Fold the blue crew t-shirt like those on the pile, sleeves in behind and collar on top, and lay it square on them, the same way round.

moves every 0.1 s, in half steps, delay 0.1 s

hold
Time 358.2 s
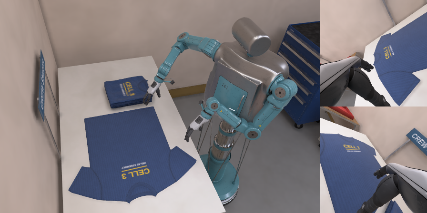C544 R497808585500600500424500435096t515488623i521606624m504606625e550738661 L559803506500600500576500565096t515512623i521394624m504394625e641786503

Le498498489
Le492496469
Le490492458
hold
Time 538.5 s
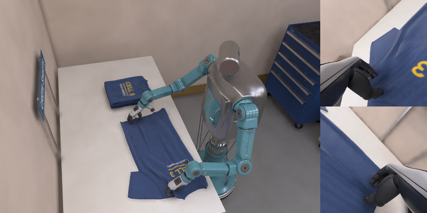C544 R466860580500600500408500460029t515522624i521566626m504566625e548815632 L531860444499600500591501542027t515478624i521435625m504436625e625819465

Rt500505500i500494500m500496500 Lt500494500i500505500m500505500
Rt500506500i500493500m500496501 Lt500494500i500505500m500505500
Rt500506499i500493499m500496500 Lt500494500i500506500m500505500
Rt500507500i500492499m500495500 Lt500494500i500506500m500505500
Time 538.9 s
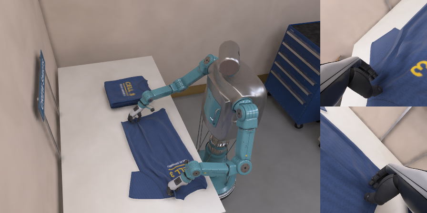C544 R466860580499600500408499460020t515525625i521560626m504562626e548815632 L531860444499600500591501542016t515473625i521441626m504442625e625819465

Rt500506500i500492499m500494500 Lt500494500i500506500m500505500
Rt500505500i500494500m500495500 Lt500493500i500506500m500505500
Rt500506500i500494499m500495500 Lt500493500i500506499m500505500
Rt500507500i500493499m500495500 Lt500492500i500506499m500505500
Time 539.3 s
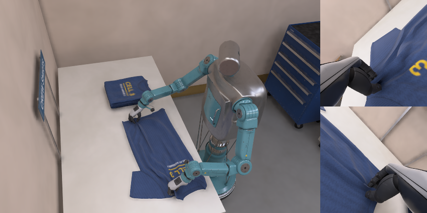C544 R467860580500600500408500460008t515530625i521553626m504555625e548815632 L531860444499600500591501542004t515467625i521448626m504448626e625819465

Rt500507500m500495500 Lt501495499i500503499m500503500
Rt500503499m500494500 Lt501490497i499506498m500503498
R500508500t500507498m500498499 Lt501485496i499508497m500505498
Rt500512497i499495498m500497498 Lt502483495i499509496m500506497
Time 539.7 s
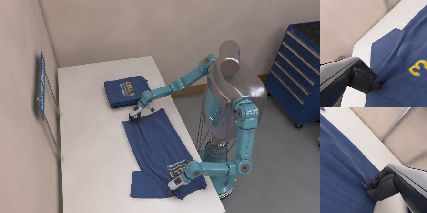C544 R466860580500600500408500460002t515532625i522548625m504550626e547814632 L531860444499600500591501542002t514467626i521451625m504450626e625819465

Rt501517496i499493497m500497498
Ri499492497
hold
Ri498493497m501496498
Rt501516495
Rt501521493i498489495m501494497 Lt502479493i498513495m502507497
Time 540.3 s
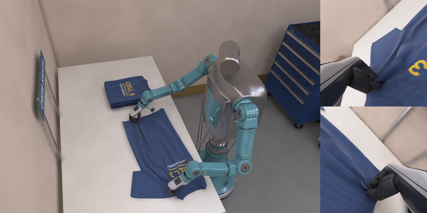C544 R467860580500600500408500460001t515533626i521548625m504550626e547815632 L531860444499600500591501542001t514466625i522450625m503450626e625819465

Rt502524491i498487494m500493496 Lt503476492i498515494m502508497
Rt502525491 Lt503476491m501508496
Ri496489495
Li500515494
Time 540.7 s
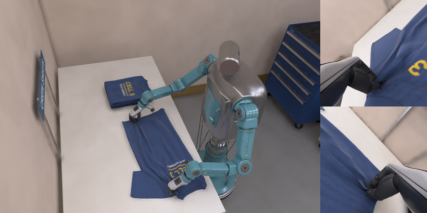C544 R467860580500600500408500460000t515533626i524546624m504550625e547814632 L531860444499600500591501542000t513466625i518450625m504451626e625819465

hold
hold
Li496513494
hold
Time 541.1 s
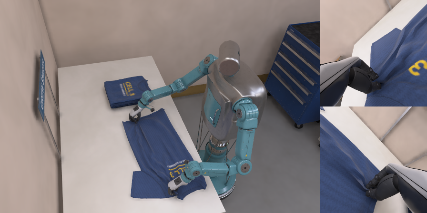C544 R467860580500600500408500460000t515533626i525545624m504550625e547815632 L531860444499600500591501542000t515466625i523452625m504450626e625819465

hold
hold
R502502501 L502502501501498498500i502515494
R504496501 L504496501
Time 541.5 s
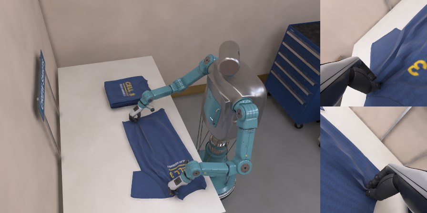C544 R467859580500600500408500460000t515533626i525545624m504550625e548815632 L532860444500600500590500543000t513465625i518450625m503451626e625819465

R507490505i495491496 L506490502
R509484505499502497500 L508484501
R511480506 L510482501503500499500
R513480507496500499500 L511480504504500499500
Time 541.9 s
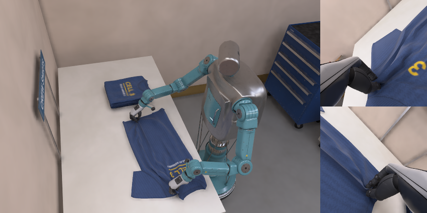C544 R469857581501600500408501461000t514533625i525545624m504550625e548815634 L533857445500600501590499543000t514466625i519451625m503451626e626818464

R516480508494500498500 L513478505506502502500
R518480509494500498500 L515478505
R518478509496500499500 L516480503504502501500
R518480509495500496500 L515480505506502502500
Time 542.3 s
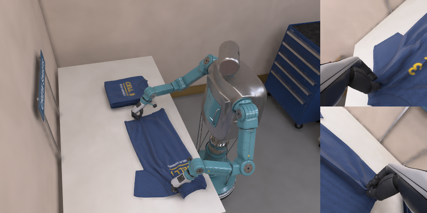C544 R472852583502600496408500461000t514534625i525545624m504550625e550816638 L536852446499600504591499542000t514466625i519451625m504451626e629817463

R518480509495500496500 L515478505506500502500
R518480509496500499500 L515478505506500502500
R517478506496498499500 L515478505506502502500
R516480508495500496500 L516480503506502502500
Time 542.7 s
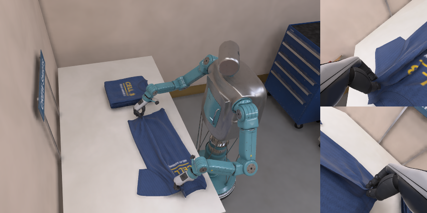C544 R476848584503600493408500460000t514534625i525545624m504550625e552816641 L539848447497600508591499541000t514466625i519451625m504451626e633816462

R516480510495500496500 L516482503
R518482509494500498500 L513480505504502501500
R516482508496500499500 L513482505506502502500
R513484507496500499500 L511484504
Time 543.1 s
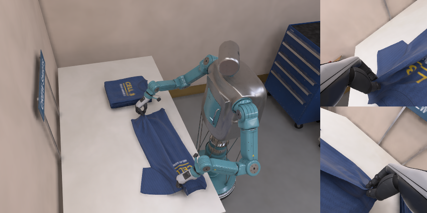C544 R480844586505599489408500461000t514534625i525545624m504550625e554816645 L542844448496599511592499540000t514466625i519451625m504451626e636815461

R511486506496500499500 L509486503504500501500
R509490503 L508488503
R506494502
hold
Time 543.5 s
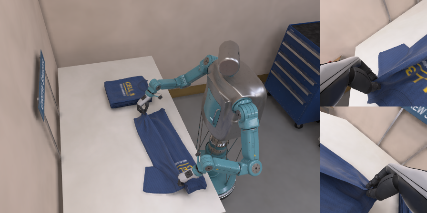C544 R481841587505599488408500461000t514534625i525545624m504550625e555816646 L544841449496599513592499540000t514466625i519451625m504451626e637815460

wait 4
R500498500 L502498501
R506494502499500497500 L506494500502500501500
R511488506497500497500 L510488501
R514484507496500499500 L513484505503502503500
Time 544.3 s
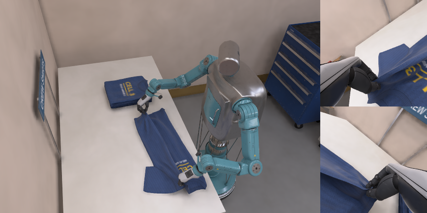C544 R482841587506599487408501461000t514534625i525545624m504550625e555816647 L545841449495599514592499540000t514466625i519451625m504451626e638814460

R517480510494500498500 L515480505505502504500
R521476512494500498500 L520478505508500503500
R523472513492500497500 L521474506508500503500
R526472511493500495500 L523474506508502503500
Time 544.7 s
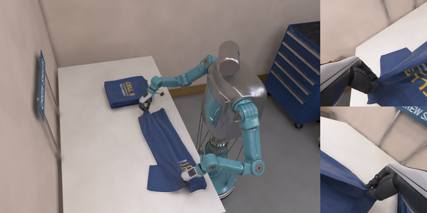C544 R486836589507598483408500461000t514534625i525545624m504550625e557816650 L548836450493598517592499540000t514466625i519451625m504451626e642813460

R525472513493502495500 L521472506507502505500
R525472513493502495500 L521472506507502505500
R525472513492500497500 L521472507508500503500
R523472513492500497500 L523472506508500503500
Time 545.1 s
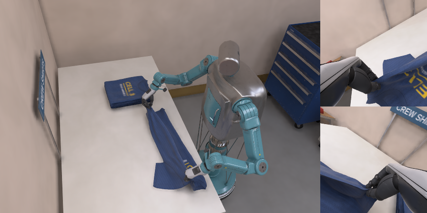C544 R492830591510597478408501462000t514534625i525545624m504550625e559816654 L552830452490597522592500538000t514466625i519451625m504451626e646812460

R523472513493500495500 L523472506508502503500
R525470513493500495500 L521472506508502503500
R525470513493500495500 L521470506508502503500
R523470513493502495500 L521470507508500501500
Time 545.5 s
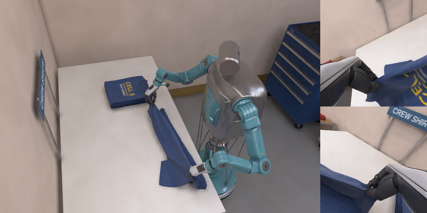C544 R497824594512595473408500462000t514534625i525545624m504550625e561815657 L557824453489596527593500538000t514465625i519451625m504451626e649811460

R523472513493502495500 L519470507508500501500
R523470513493502495500 L519470507508502501500
R523470513493500495500 L519470507508502501500
R523470513493500495500 L519472507508502501500
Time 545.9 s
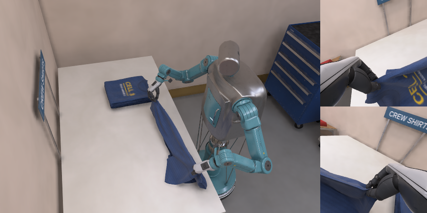C544 R502818596514594468407501463000t514534625i525545624m504550625e563814660 L561818455488594533593499537000t514465625i519451625m504451626e650810460

R524470511494502494500 L519470507508500501500
R524470511494502494500 L519470507508500501500
R523470513493500495500 L520470505508502501500
R523470513493500495500 L520470505508502501500
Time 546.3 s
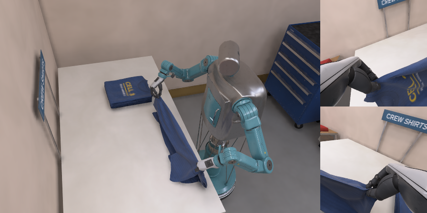C544 R507811598517591463407503464000t514534625i525545624m504550625e563813662 L565812457487591538593498537000t514465625i519451625m504451626e652809459

R523470513493502495500 L519470507510502501500
R524470511491502495500 L518470509510500501500
R524472511491500495500 L519470507508500501500
R521472512493500495500 L517470506508502501500
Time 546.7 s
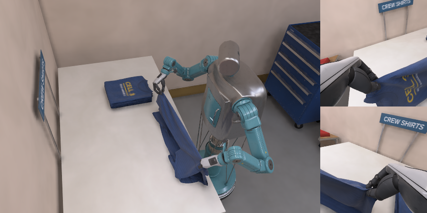C544 R512805601519588458406504465000t514534625i525545624m504550625e565812664 L569805458486589544593497536000t514465625i519451625m504451626e652808459

R521472512494502494500e500486517 L517472506508502501500
R519474511494502494500e503480529 L515474505508502503500
R518476509495500496500e504482525 L515476505508500503500
R514480507496500499500e502490513 L513480505506500500500
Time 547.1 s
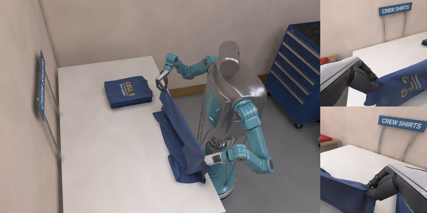C544 R516799603522586453406505465000t514534625i525545624m504550625e565809669 L572800460486586549594496535000t514465625i519451625m504451626e652808458

R513484507496500499500 L509484503504500499500
R507492505 L506492502
hold
hold
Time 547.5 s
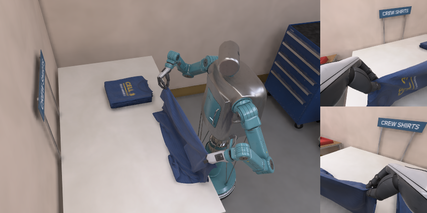C544 R519797604523585452406505465000t514534625i525545624m504550625e566809669 L574797461485585551594495535000t514465625i519451625m504451626e652807458

hold
hold
hold
hold
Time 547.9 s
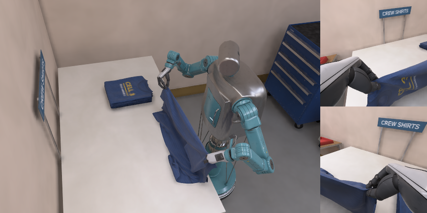C544 R518797604523585452406505465000t514534625i525545624m504550625e565809669 L574797461486585551594495535000t514465625i520451625m504451626e652807458

R500498500
hold
hold
hold
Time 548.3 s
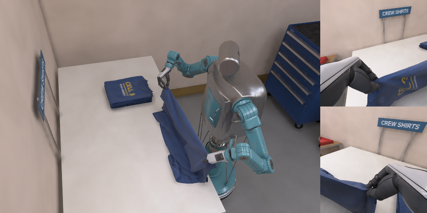C544 R518796604523585452406505465000t514534625i525545624m504550625e565809669 L574797461486585551594495535000t514465625i519451625m504451626e652807458

hold
hold
hold
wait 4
R492492497 L491490495
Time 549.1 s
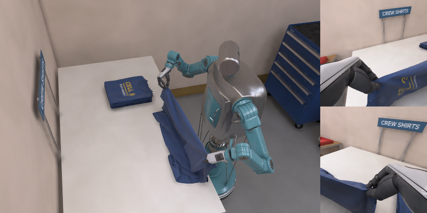C544 R518796604523585452406505465000t514534625i525545624m504550625e565809669 L574797461486585551594495535000t514465625i520451625m504451626e652807458

R483482494 L484482492499500502500
R476474491499500502500 L474474489499500504500
R472470490499500504500 L470470489499500504500
R466464488498500506500 L466464488499500504500
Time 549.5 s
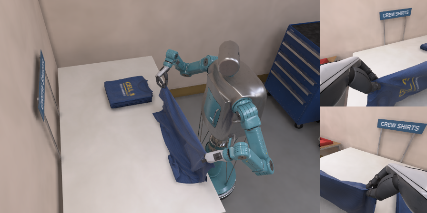C544 R514792602522585452406504465000t514534625i525545624m504550625e559805669 L569792459484585550594497535000t514465625i520451625m504451626e649803452

R462460487496500505500 L462460487498500506500
R460458486496500505500 L460458486500500506500
R460458486498500506500 L460456486500500506500
R460456486498502506500 L461456484498500506500
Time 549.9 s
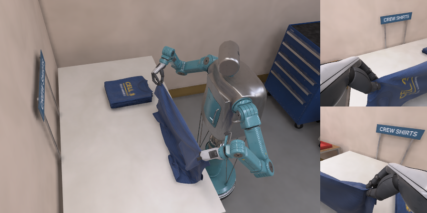C544 R506783599519585450406500465000t514534625i525545624m504550625e550799666 L561783456481585550594500534000t514465625i520451625m504451626e643795445

R460456486498502506500 L459456483498500506500
R461458484498500506500 L459458483498500506500
R461458484498500506500 L459458485498500506500
R460458486496500505500 L460456486498500506500
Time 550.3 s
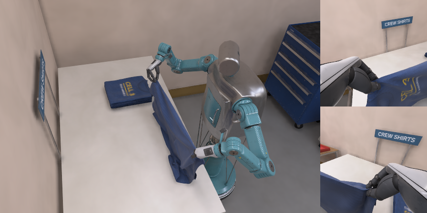C544 R497774596516585450406497465000t514534625i525545624m504550625e541793662 L552775452479585548594504534000t514465625i520451625m504451626e639784438

R459456485496500505500 L461456484500498506500
R459456485498500506500 L459456485500498506500
R460458486498500506500 L459458485498500506500
R464462487498500506500 L462460487498500506500
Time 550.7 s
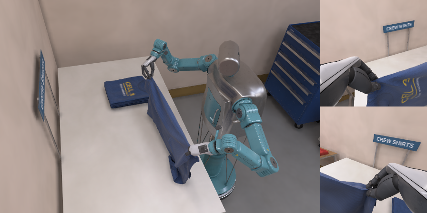C544 R489765593513584448407493465000t514534625i525545624m504550625e534786657 L544766449476585547594507534000t514465625i520451625m504451626e638769434

R468466489498502506500 L468464489498500506500
R468464489498502506500e488486492 L469464487500500506500e530362506
R464462487498500506500e477472470 L466460483500500506500
R462458487498500506500 L459458485498498506500
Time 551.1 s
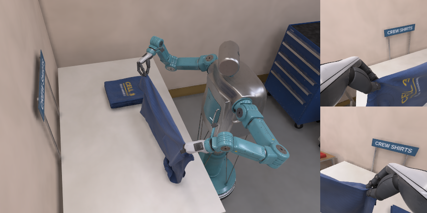C544 R481758590510584447407489465000t514534625i525545624m504550625e529780652 L537758446473584547593511534000t514465625i520451625m504451625e642742435

R459458485 L454458486497500508500
R459458485498500506500 L457458485
R460456486498500506500 L459456485498500506500
R462456487498500506500 L458456487498500506500
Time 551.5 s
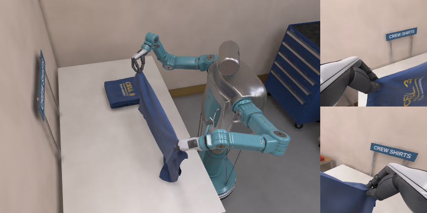C544 R473749587508584446407486465000t514534625i525545624m504550625e524772646 L528749443470584545593515534000t514465625i520451625m504451625e635728438

R460456486498502506500 L458458487500500506500
R459458483498502506500 L459458485500500506500
R461458484497500508500 L459456483497500508500
R460458486 L461456484
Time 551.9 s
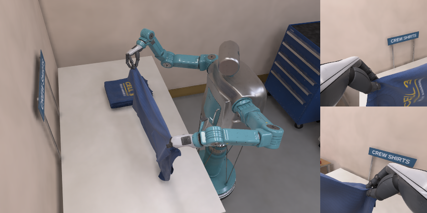C544 R464740584504583445408482465000t514534625i525545624m504550625e521763640 L519740440467583545592519533000t514465625i520451625m504451625e626722440

R460456486498502506500 L460458486498498506500
R460456486498502506500 L459458485498498506500
R462458487497500508500 L461458484498500506500
R464462487498500506500 L463460485498500506500
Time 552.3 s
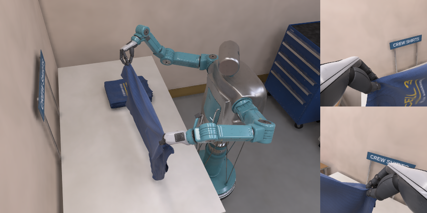C544 R456731581501583444409478466000t514534625i525545624m504550625e520752634 L510731437464583543592522533000t514465625i520451625m504451625e616718443

R466466488498502506500 L466464488498500506500e454502509
R470468489 L470468489498500506500e457508506
R476472491499500504500 L476474489e463506508
R483480494 L484480492
